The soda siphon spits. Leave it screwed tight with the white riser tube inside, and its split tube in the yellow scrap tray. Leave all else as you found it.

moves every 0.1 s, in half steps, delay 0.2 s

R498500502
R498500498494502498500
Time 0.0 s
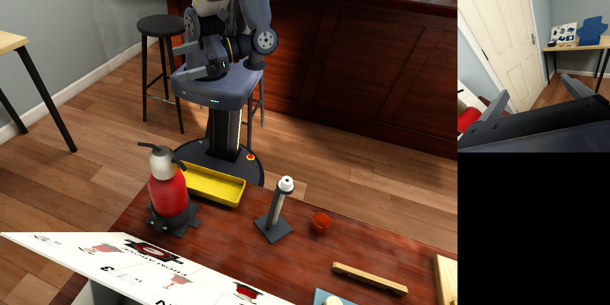C545 R468583414404520480478492597110e503495456

R498498492486504491500
R497498484473506483500
R497498474459512476500
R498498464445518470500
R498498458435524463500
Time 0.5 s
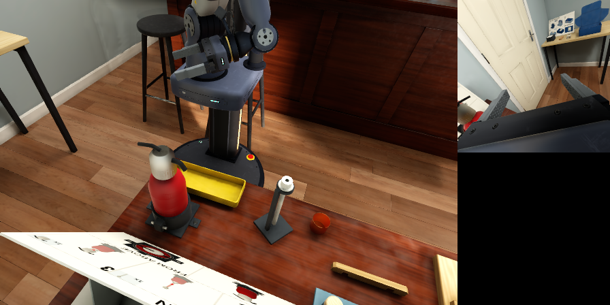C545 R468583411405526480482509598110e501494457

R498496456430530459500
R498496454430534459500
R498496454432536459500
R498496454436538459500
R498496456438542461500
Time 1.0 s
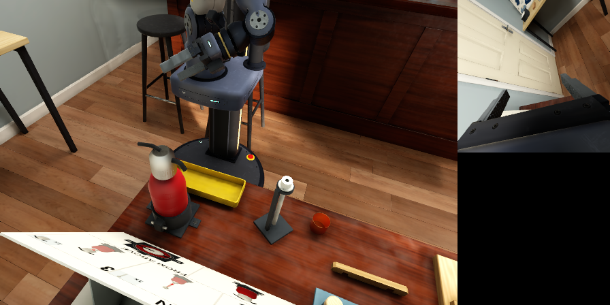C545 R468583399413547483520565573110e495492460

R498496456440546461500
R500496454442550462500
R500496454444554462500
R500496454446556462500
R500494456448560462500
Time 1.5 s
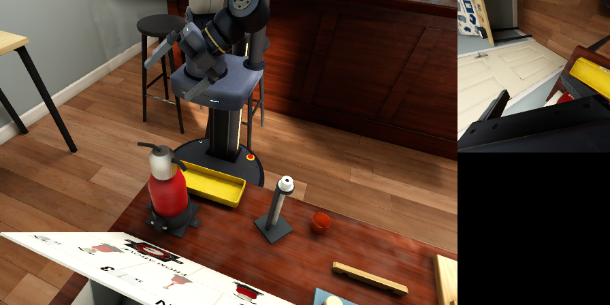C545 R468582386427567485566575510110e491492460

R500494456451562464500
R500496456457562466496
R502498454459566464500
R502498454461570464495
R502500456463572466500
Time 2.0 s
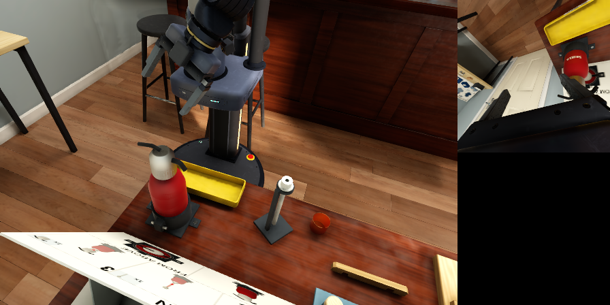C545 R469581373445583489570539440106e488493455

R502500456467572469495
R502500456471574467500
R502502456475576467495
R500502456479578469500
R502500456483578471494
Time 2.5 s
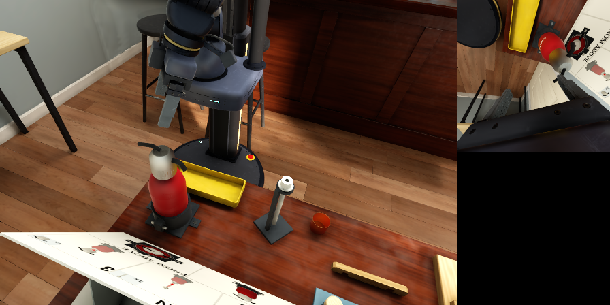C545 R470582361466594493516499401092e486497446

R502500456487578471500
R502500456491580472496
R502500460493576474500
R502498464497568478500
R501498474499552484500
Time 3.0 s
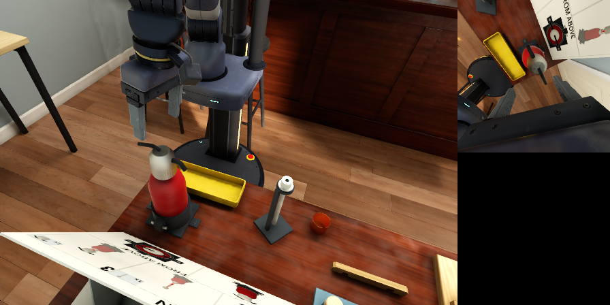C545 R470582348489599499442492419081e481503433

R501500484500532490500
R500498494500518494500
hold
hold
R500498502
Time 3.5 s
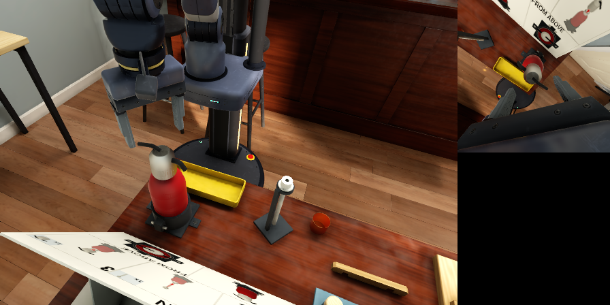C545 R471582342500600500417500444081e478508426

hold
hold
R500496504
hold
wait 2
R498508502500500500497
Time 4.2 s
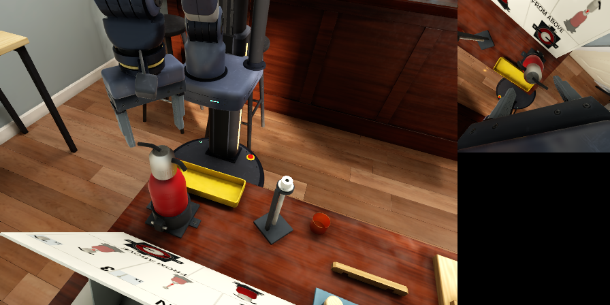C545 R471582343500600500417500444081e478508426

R500518502500500500492
R500534502
R502546502500502498492
R502560502
R502564502498502500496
R502556500
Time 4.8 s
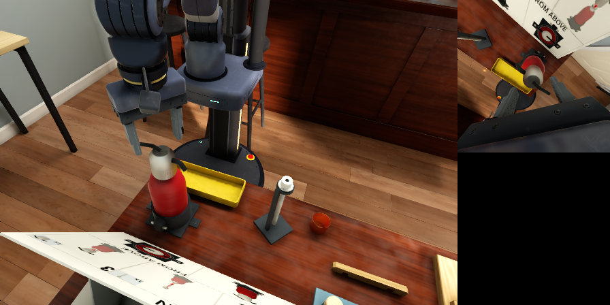C545 R471589342500600501417500445065e478509425

R500540500
R500526502
R500514502
R500504504
hold
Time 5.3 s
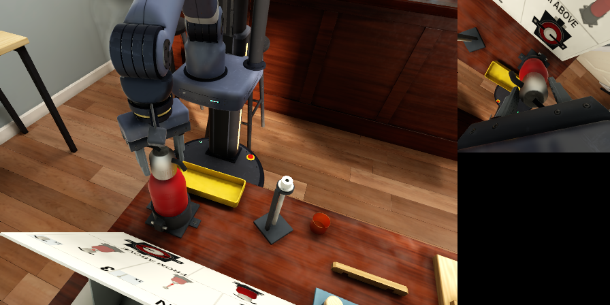C545 R472603342500600500416500445061e478512421

hold
R498498502500500500460
R498498502500500500460
R500498502500500500460
R500498502500500500460
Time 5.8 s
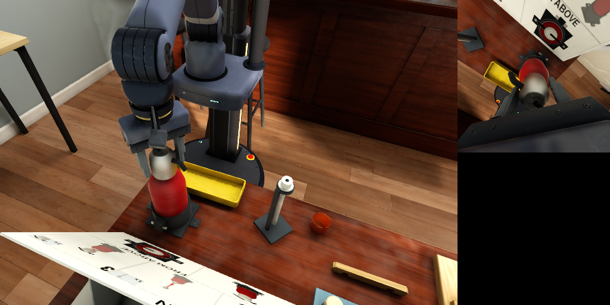C545 R472604343500600500416500445061e478512421

R500498502500500500490
R500498502500500500490
R500498502500500500490
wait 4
R500498502500488500500
R498498502500474500500
R498498502500456500500
R498498502500438500500
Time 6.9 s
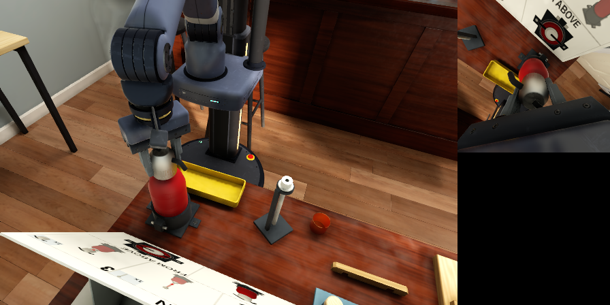C545 R471604342500600500419500441049e478512421

R498498502500416500500
R498498502500400502500
R498498502500394502500
R498498502500392502500
R498498502498392502500
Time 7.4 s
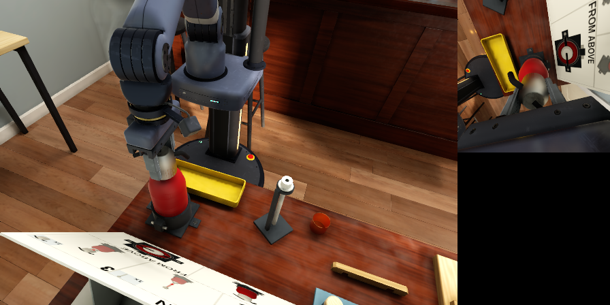C545 R471604342501600500478500402049e478512421

R498498502498394502500
R500498502498392502500
R500498502498394502500
R500498502498394502500
R500498502498392502500
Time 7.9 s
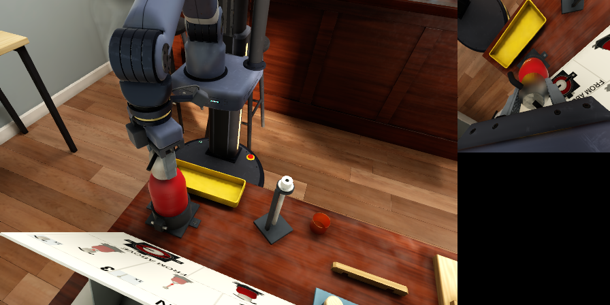C545 R471604342501600501564500423049e478513421

R500498502498392502500
R500498502500394502500
R500498502500394502500
R500496502500394502500
R500496502498392502500
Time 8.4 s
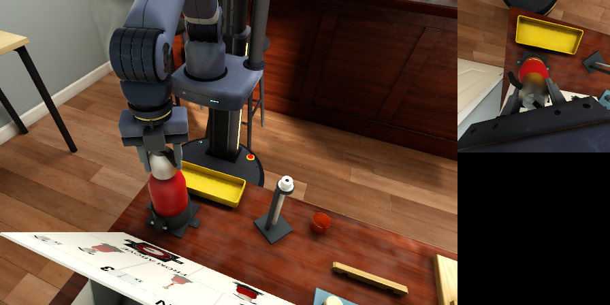C545 R472603342501600500599499513049e478513421

R500496504498394502500
R500496504498392504500
R500496504498394504500
R500494504498394502500
R498494504496392502500
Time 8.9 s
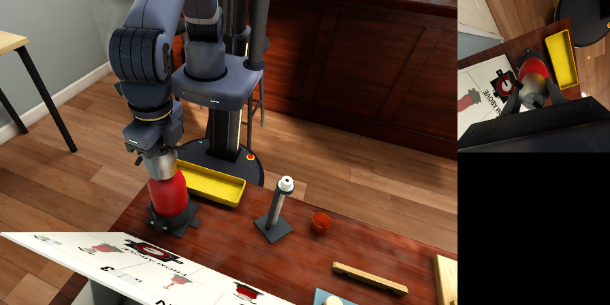C545 R472603342501600501533499594049e478513421

R498494504496392502500
R498494504496394502500
R498494504496392500500
R498494504498396500500
R498492504498410500500
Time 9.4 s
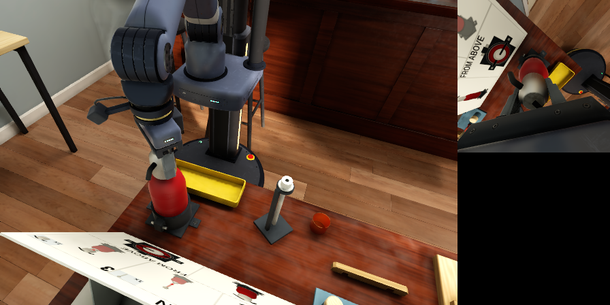C545 R472603342500600501438499578049e478513421

R498492504498430500500
R498492502498460500500
hold
hold
R500496502498500500512
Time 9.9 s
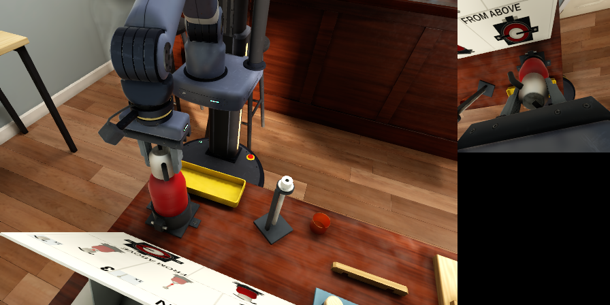C545 R472603342500600501404500527049e478512421

R500492502498502500500
R498468502498516500500
R498444502500530498500
R498428502500536498500
R500432504500542500500
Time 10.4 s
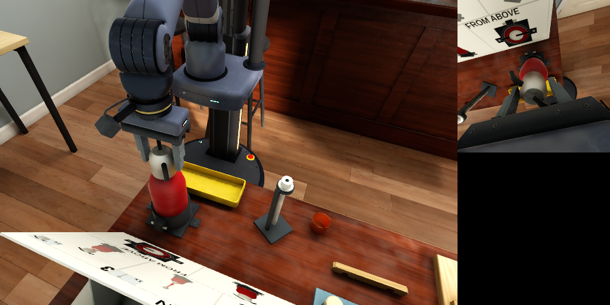C545 R471599342500600500406500535061e478512422

R500456504500568500500
R500486504500594498500
R498498502500606498500
R498498502500610498500
R500498502500610500500
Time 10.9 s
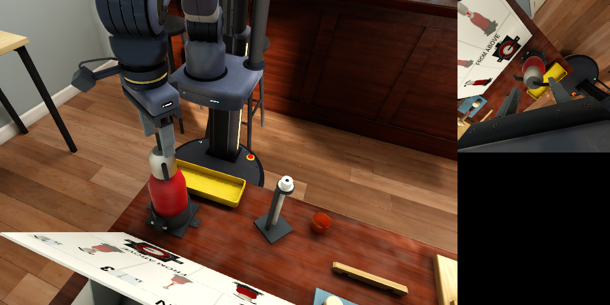C545 R471587342500600500445500583061e478509425

R500498502500608500500
R500498502500608498500
R498500504500610498500
R498500504500608498500
R500498502500606498500
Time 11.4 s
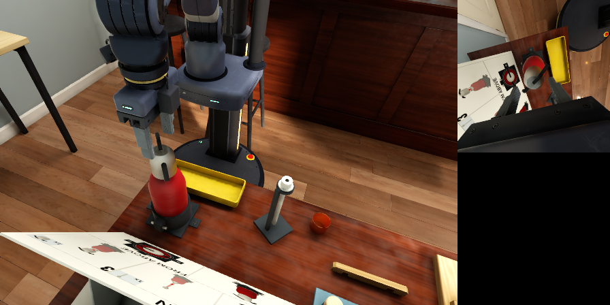C545 R471587342500600500543500590061e478509425

R500498502500610498500
R500498502500610498500
R500498502500608500500
R500498502500606500500
R500498504500610498500
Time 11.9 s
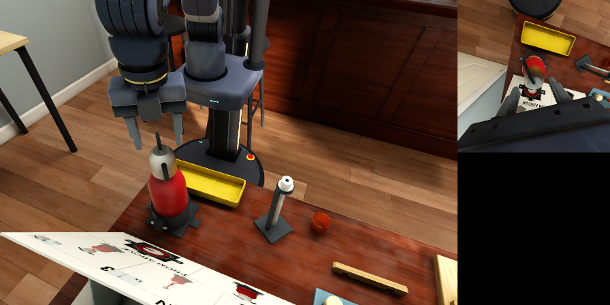C545 R471587342500600500599500511061e478509425

R498498504500610498500
R498498502500608498500
R500498502500608498500
R500498502500608500500
R500498502500608500500
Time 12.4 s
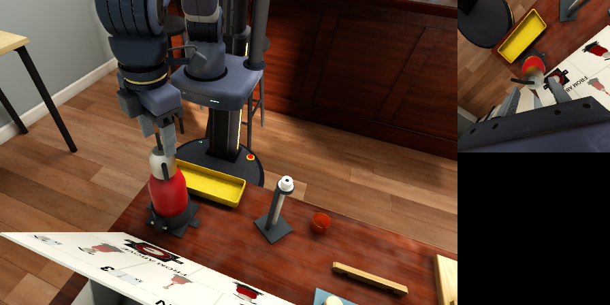C545 R472587342500600500561500421061e478509425

R500498502498610498500
R498498504498610498500
R498498504500608498500
R500498502500606500500
R500498502500608500500
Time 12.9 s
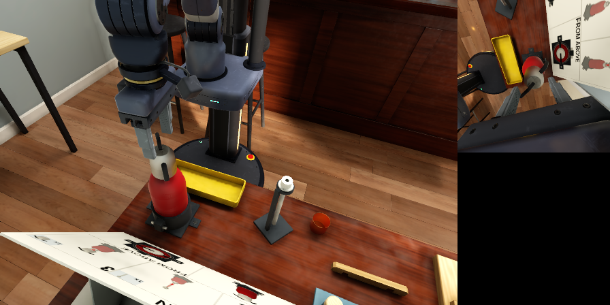C545 R471587342500600500464500407061e478509425

R500506502500604498500
R498540502500580498500
R498574502500552500500
R500576502500540500500
R500552502498536500500
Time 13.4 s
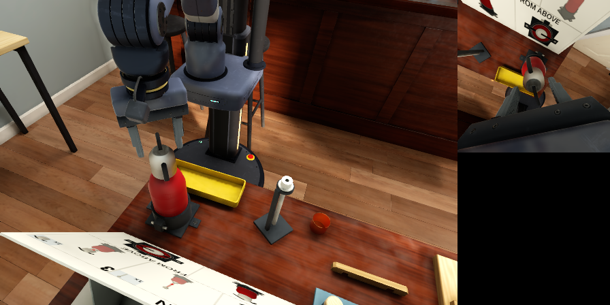C545 R471593342500600500405501468061e478510424

R500526502498522500500
R500508502500508500500
hold
R498498502500500500460
R498496502500500500460
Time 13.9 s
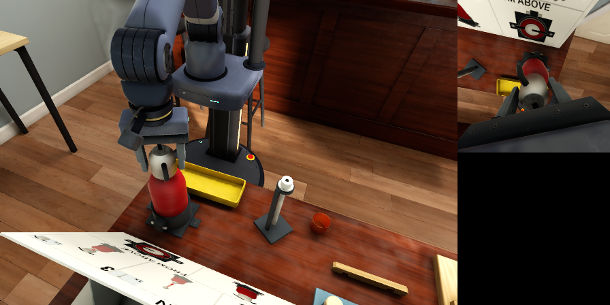C545 R472604342500600500401500489061e478512421

R498498502500500500460
R500498504498498500460
R498498502498494500490
R498498502500472500490
R498498502500446500490
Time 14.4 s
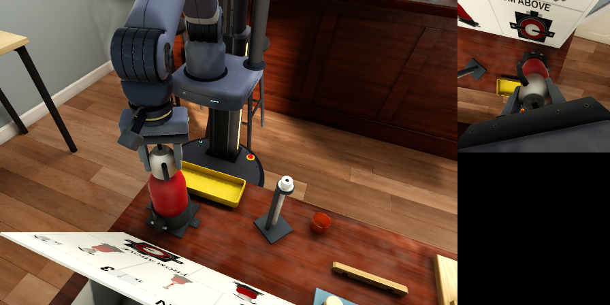C545 R472604342500600500401500488049e478512421

R498498502500418502500
R498498502500400502500
R498498502500390502500
R498498502500390502500
R498498502498388502500
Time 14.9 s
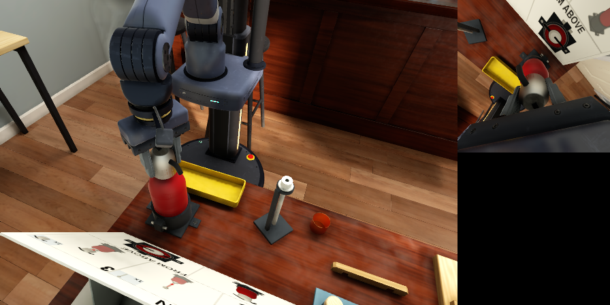C545 R472603342501600500430501429049e478513421

R498498502498390502500
R498498502498392502500
R498498502498390502500
R498498502496388502500
R498498502496390502500
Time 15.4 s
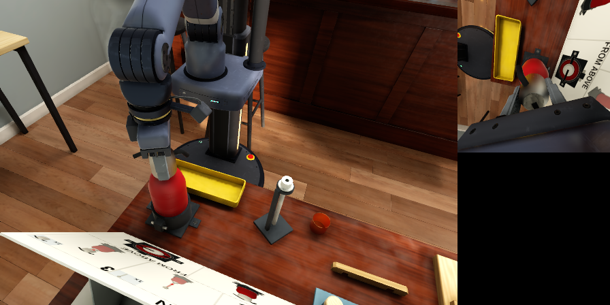C545 R472603342501600501527501404049e478513421

R498498502496390502500
R498498502498390502500
R498498502498388500500
R498496502498390500500
R498496502498388500500
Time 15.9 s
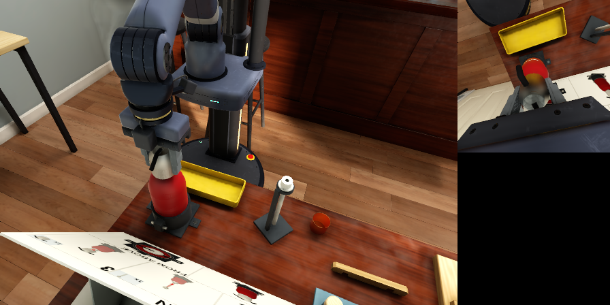C545 R472603342500600501596500474049e478513421

R498496502498390502500
R498496502498390502500
R498496502498388502500
R498496502498390502500
R498494502498390502500
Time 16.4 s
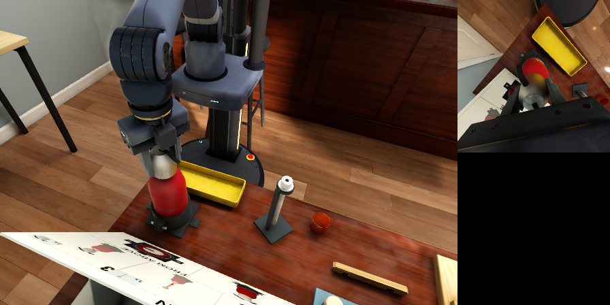C545 R472603342501600501571499570049e478513421

R498494502498390502500
R500494502498390502500
R500494502498390502500
R500494502496390502500
R498492502496388502500
